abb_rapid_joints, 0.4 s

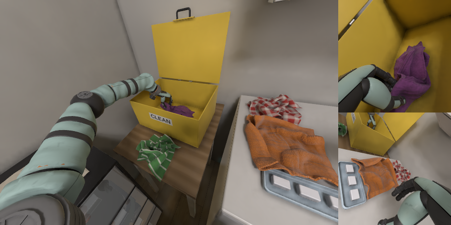R joints 41 89 14 126 130 -101 53, 445 -286 241, 0 0 -100, 87 50 0, 51, tips 12 8 104, 18 71 105, 3 71 105. L joints 97 70 -91 57 143 -59 -23, 689 385 57, -7 5 -100, -82 57 8, 12, tips 13 -27 105, 18 -52 106, 3 -52 105. Torso joints 121. Base. Head 30 25. Camera 233 46 472, 62 45 -64, 48 -87 -15
T_ROB_R: MoveAbsJ [40.5,89.1,14.5,126.2,130.1,-101.4,52.6], vmax, fine, tool0;
T_ROB_R: g_MoveTo 51.2;
T_ROB_R: Set_thumb [12.2,7.5,104.2];
T_ROB_R: Set_index [17.8,71.3,105.1];
T_ROB_R: Set_middle [3.0,71.3,105.2];
T_ROB_L: MoveAbsJ [96.9,70.3,-91.1,56.6,142.6,-59.0,-23.1], vmax, fine, tool0;
T_ROB_L: g_MoveTo 12.1;
T_ROB_L: Set_thumb [13.1,-27.1,104.8];
T_ROB_L: Set_index [18.0,-51.7,105.5];
T_ROB_L: Set_middle [3.3,-51.9,105.4];
Set_torso [121.2];
Set_base [0.0,0.0,0.0];
Set_head [30.1,25.0];

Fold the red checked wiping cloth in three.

T_ROB_R: g_MoveTo 51.4;
T_ROB_R: Set_thumb [12.3,7.3,104.2];
T_ROB_R: Set_index [17.7,71.5,105.1];
T_ROB_R: Set_middle [3.0,71.5,105.2];
T_ROB_L: MoveAbsJ [96.7,70.4,-90.9,56.4,142.7,-59.1,-23.5], vmax, fine, tool0;
T_ROB_L: g_MoveTo 22.5;
T_ROB_L: Set_thumb [12.4,-22.4,104.7];
T_ROB_L: Set_index [17.4,-55.8,105.6];
T_ROB_L: Set_middle [3.3,-55.8,105.3];
Set_head [29.9,25.0];
